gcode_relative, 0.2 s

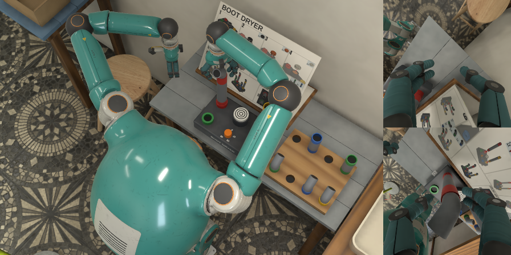R 435 85 265, 1 -2 -100, 79 -61 2, 57, tips 0 -37 146, 12 36 147, -12 40 147. L 412 288 152, 0 -1 -100, 76 65 -1, 50, tips 0 34 145, 12 -33 146, -12 -33 147. Base. Camera -292 -485 1701, 31 32 -89, 63 -77 -6

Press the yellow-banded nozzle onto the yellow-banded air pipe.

T1 G91 G1 X0.0 Y0.3 Z1.6 A0.0 B0.0 C0.0 S59.9
T1 M100 (thumb) 0.0 -1.1 -0.6
T1 M100 (middle) 0.0 -3.3 0.1
T2 G91 G1 X0.0 Y0.0 Z0.0 A0.0 B0.0 C0.0 S50.1
